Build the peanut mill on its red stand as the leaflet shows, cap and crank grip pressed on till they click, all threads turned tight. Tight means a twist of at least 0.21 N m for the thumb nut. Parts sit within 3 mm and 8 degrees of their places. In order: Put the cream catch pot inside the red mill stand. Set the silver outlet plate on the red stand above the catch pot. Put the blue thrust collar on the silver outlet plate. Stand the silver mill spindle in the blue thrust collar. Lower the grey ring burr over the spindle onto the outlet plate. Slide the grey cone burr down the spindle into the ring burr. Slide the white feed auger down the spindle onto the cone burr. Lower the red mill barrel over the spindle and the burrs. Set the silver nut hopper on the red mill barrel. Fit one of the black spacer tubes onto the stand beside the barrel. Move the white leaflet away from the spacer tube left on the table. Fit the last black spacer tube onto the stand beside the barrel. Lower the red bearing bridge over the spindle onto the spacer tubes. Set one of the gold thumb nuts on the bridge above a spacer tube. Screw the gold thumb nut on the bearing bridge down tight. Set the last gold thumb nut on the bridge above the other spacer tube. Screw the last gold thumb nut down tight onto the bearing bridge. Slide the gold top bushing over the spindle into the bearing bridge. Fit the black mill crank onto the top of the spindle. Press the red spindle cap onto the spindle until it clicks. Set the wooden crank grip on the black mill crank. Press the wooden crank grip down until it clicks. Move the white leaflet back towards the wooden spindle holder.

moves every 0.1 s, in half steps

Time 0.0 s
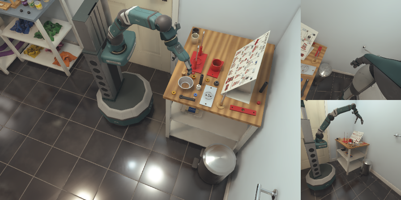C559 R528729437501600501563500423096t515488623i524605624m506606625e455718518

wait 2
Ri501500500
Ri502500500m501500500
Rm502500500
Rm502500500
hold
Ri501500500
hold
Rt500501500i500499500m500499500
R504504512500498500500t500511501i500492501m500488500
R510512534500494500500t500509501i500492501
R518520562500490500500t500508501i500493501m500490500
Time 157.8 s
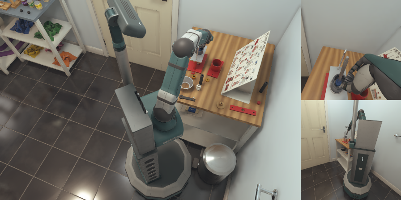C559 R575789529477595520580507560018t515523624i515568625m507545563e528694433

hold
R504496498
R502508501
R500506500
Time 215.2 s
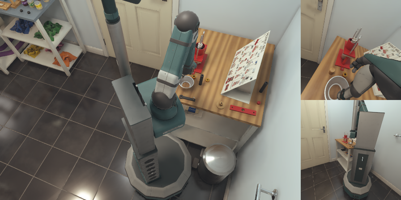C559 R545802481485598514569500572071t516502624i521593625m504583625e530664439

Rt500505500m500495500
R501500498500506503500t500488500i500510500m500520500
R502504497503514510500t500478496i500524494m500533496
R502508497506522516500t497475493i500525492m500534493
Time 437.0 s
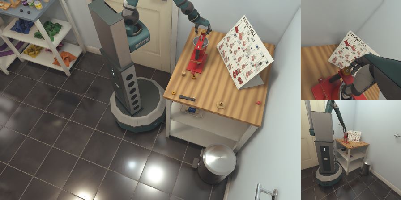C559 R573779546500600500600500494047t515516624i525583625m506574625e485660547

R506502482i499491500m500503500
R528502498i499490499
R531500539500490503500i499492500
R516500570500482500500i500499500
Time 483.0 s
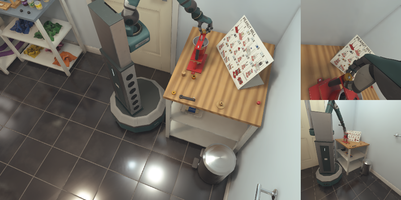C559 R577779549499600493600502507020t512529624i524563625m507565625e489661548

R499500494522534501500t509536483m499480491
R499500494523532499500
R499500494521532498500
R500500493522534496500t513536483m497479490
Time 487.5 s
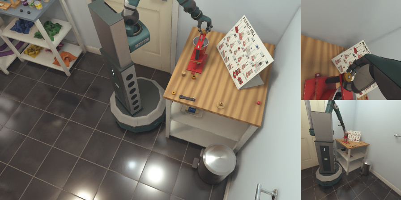C559 R577779549505597478596502529025t515526624i524567625m506567626e489661549

Rt501513497i499495499m500493497
Rt503526491i498488496m499485494
R500500500t503527490i498487496m499485494
Rt503527490i498486496m499484494
R501500498504508501500
R502498497513520502500
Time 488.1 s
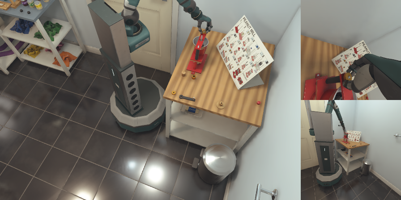C559 R577779549504598479596502528021t515529624i523565625m506565625e489661549

R502498497519528504500t502527490
R501500496522532503500t504531487i498485495m500483493
R501500496522534503500t506535485i498484494m500481492
R502500494523534502500t508538482i498482493m500479490
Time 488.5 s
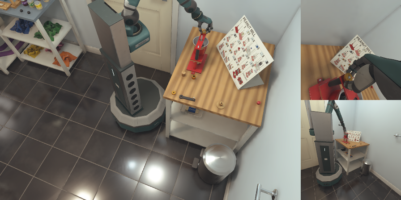C559 R577779549499600493600502507020t512529624i524564625m506565625e489661548

R500500493522534501500
R499500494523534499500
R498500496521532498500t511537482
R499500494522532496500
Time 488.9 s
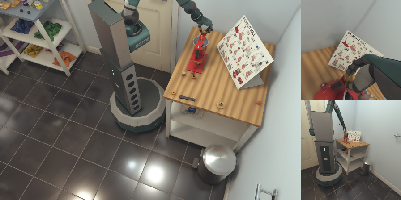C559 R577779549500600509599502484019t509530623i526562625m510566625e489661547

R499500494522532496500t514537483m495477490
R497500493523534495500t516537483
R497500493523534492500
R496502492524532490500t520536482m500478490
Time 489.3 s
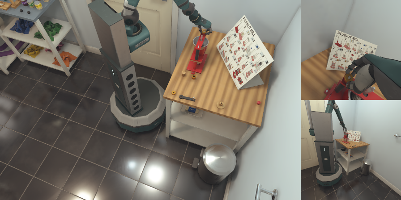C559 R577779549508597524593502462017t505531623i526562625m504566625e488661547

R497504493519526491500
R498504496t522536482m502480491
Ri495484493m503484492
hold
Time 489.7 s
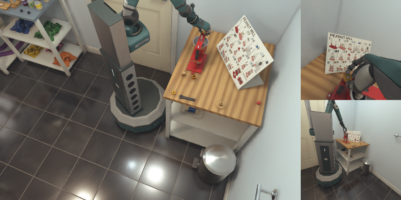C559 R577779548516594531588501452014t507533622i525560624m502562625e488661547

hold
Rt512519494i498492497m502491496
Rt500499500i500499500m500499500
Rt500497500i501502500m499501500
R503506502500500503500t500496500i500504500m499503500
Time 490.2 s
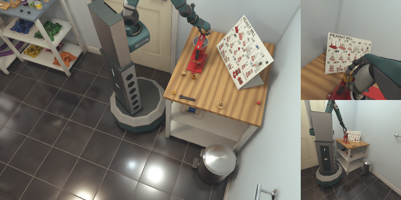C559 R577779548516594531588501452018t506530622i525561623m502564625e488661547

R502506501t504491501i501511501m500508500
Rt508490502i501513502m503510501
Rt508492502i498512502m503511501
Rt505498501i498503501m503511501
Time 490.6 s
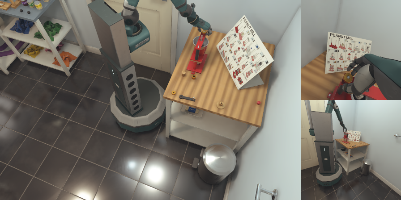C559 R577779548515594531588502452039t513520624i525575625m504573625e488661547

R502502501495494504500i498498500m504506501
R502500501485482507500t501502500m502498500
R500498503480472508500m500495500
R502498504477468508500m499496500
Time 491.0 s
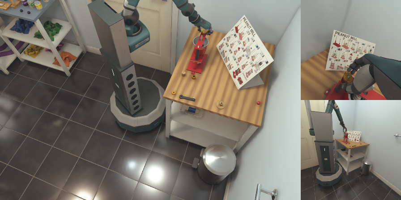C559 R577779548507597523593502464036t515522624i524572625m506573625e488661547

R504500505477468508500
R504500505478468507500
R502500504478468507500
R502498504478468504500
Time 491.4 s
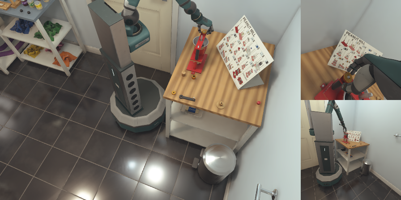C559 R577779548499600507599502486035t515522624i524572625m506572625e489661547

R499500504479466502500
R498500506478466499500
R501500506478466499500
R501500506478468499500
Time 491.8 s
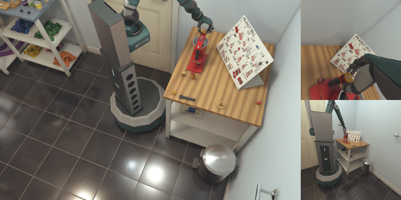C559 R577779549499600491599502510035t515522624i524572625m506572625e489661548

R499500504478468497500
R497500505479468495500
R497500505483474496500
hold
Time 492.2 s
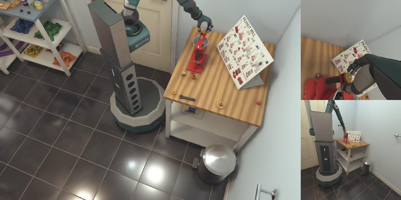C559 R577779549505597478596502529035t515522624i524572625m506572625e489661549

hold
R500500500500500500500
Rt500504500i500495500m500495500
hold
Rt500504500m500495500
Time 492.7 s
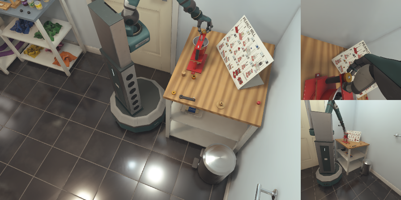C559 R577779549505597478596502529029t515524624i524568625m506569625e489661549

Rt500504500i500495500m500495500
Rt500504500m500495500
Rt501500500i500499500m500499500
Rt501514496i499494498m500493497
Rt503529489i498487495m499486493
Rt504539482i497481493m499481491
Rt504537483
R501498498504506501500t504537483i497481493m500480491
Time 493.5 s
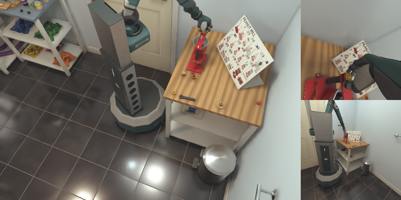C559 R577779549505597478596502529021t516530624i523565625m506565625e489661549

R502498497512518504500
R502498497519530504500
R501498496522534503500
R501498496522534503500
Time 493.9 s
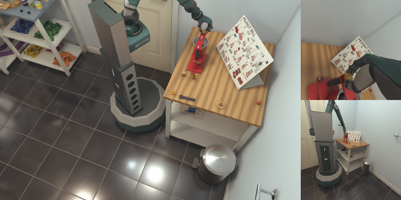C559 R577779549500599489599502513021t513529624i523563625m509566625e489661548

R500500493523534502500
R500500493522534501500
R499498492521534498500t511538482i498484494
R499500492521534498500
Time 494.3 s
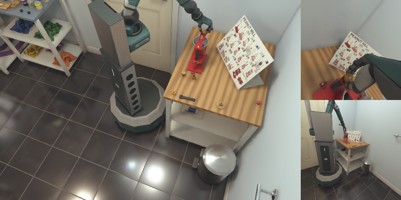C559 R577779549499600505599502490020t508530623i524562624m509566625e489661548

R499500492522534496500t514537482m496478490
R497500493522534496500
R497500493522534493500t516536483
R497500493523532492500
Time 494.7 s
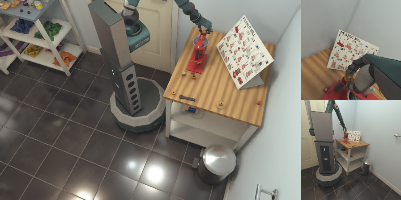C559 R577779549505598521595502468018t506531622i526562625m508567625e489661547

R496502492523532492500t520536483i495484494
R497502493519526494500t521536483m497477489
R497502493510514497500
Rt524536482i496483493
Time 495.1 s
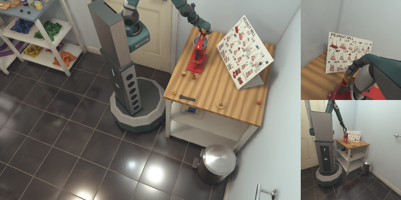C559 R577779549515594531588502453017t505532622i524562625m507566625e488661547

hold
hold
Rt514520494i498492497m499488495
Rt499500500i500500501m500499500
Rt499498500i500502500m500502500
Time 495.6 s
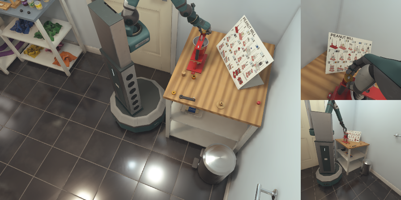C559 R577779549515594531588501453020t504530622i524563625m507567626e488661547

Rt500496500i500504500m500504500
Rt504489501i500511500m500510500
Rt509486501i500513500m500511499
Rt509491501i499510500m500505499
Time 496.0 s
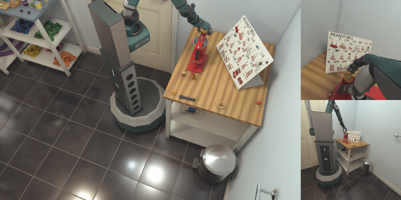C559 R577779549514594531588502452042t509519623i524575625m507578625e488661547

Rt507497501i499503500m499499500
R500492500
R500480500
R500468500
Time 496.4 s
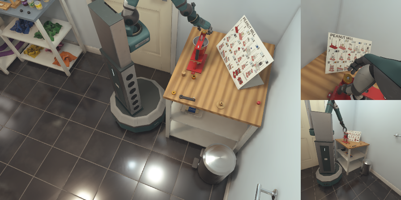C559 R577777549514594531588502452043t514518624i523576625m506575625e487660547

R500466500t501500500
R500474500
R500486500
hold
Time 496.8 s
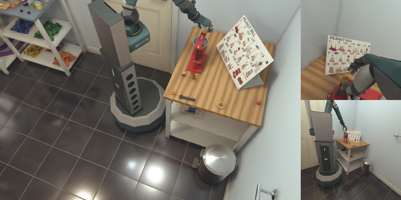C559 R577772548514594531588502452042t515518624i523576625m506575625e482659547

hold
hold
R502504501492490504500t500503500i500499500m500499500
R503508502483478507500t501507499i500497500m500497499
R504510505480472508500t500502500i500499500m500499500
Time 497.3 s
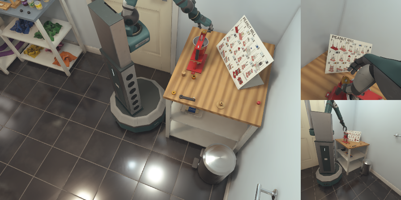C559 R577773548510596526591502459039t515521624i523574625m506574625e483659547

R504512505480470508500t500499500
R502512504478470507500
R502510504479470505500
R501510506479470505500
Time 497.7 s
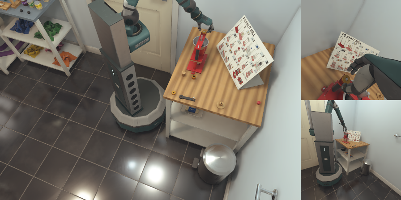C559 R577775549501599513598502479039t515520624i523574625m506574625e486660547

R500510507480470503500
R501512506479470502500
R501510506480470501500
R499512504480470501500
